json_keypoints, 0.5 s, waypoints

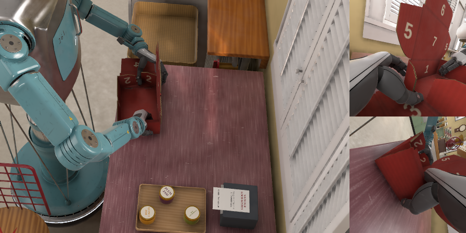R 409 -90 792, 46 12 -88, -15 99 6, 4, tips 14 39 122, 17 57 123, 5 58 123. L 378 128 795, 4 -89 -45, -93 13 -34, 63, tips 19 -9 125, 21 -88 125, 4 -86 125. Base. Camera 513 -1057 2224, -1 59 -81, 99 11 6
{"right": {"points": [353.9, -104.8, 897.0, 411.1, -101.8, 790.9, 407.7, -78.6, 792.3], "thumb": [13.9, 39.2, 121.6], "index": [16.9, 57.0, 123.2], "middle": [4.6, 58.5, 123.4]}, "left": {"points": [372.9, 234.4, 849.1, 339.3, 132.8, 780.7, 416.7, 122.2, 808.7], "thumb": [18.6, -9.1, 124.8], "index": [21.2, -87.8, 125.4], "middle": [4.0, -86.5, 125.3]}, "base": [0.0, 0.0, 0.000]}

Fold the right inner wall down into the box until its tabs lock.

{"right": {"points": [353.9, -104.3, 897.1, 411.0, -99.5, 791.1, 408.0, -79.8, 792.3], "thumb": [19.1, 64.7, 109.2], "index": [19.5, 39.7, 115.5], "middle": [4.9, 50.9, 120.1]}, "left": {"points": [374.0, 246.1, 858.4, 336.2, 144.6, 790.8, 418.5, 133.4, 818.0], "thumb": [18.7, -6.5, 124.8], "index": [21.3, -90.4, 125.4], "middle": [4.0, -89.0, 125.3]}}
